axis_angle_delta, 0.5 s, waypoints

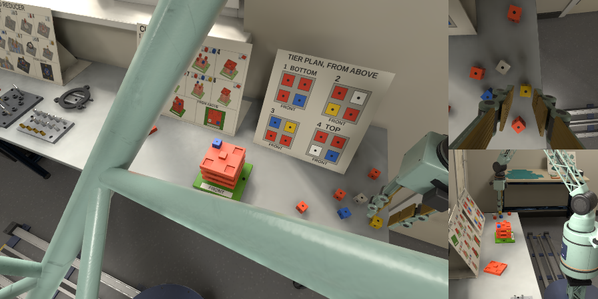R 566 -483 68, 0 1 -100, -23 -97 -1, 37. Camera 247 -213 619, 53 26 -81, 38 -92 -4

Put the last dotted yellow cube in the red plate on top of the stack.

position: 0.0 -0.6 -2.2; rotation: -0.09 -0.01 1.00 2.7
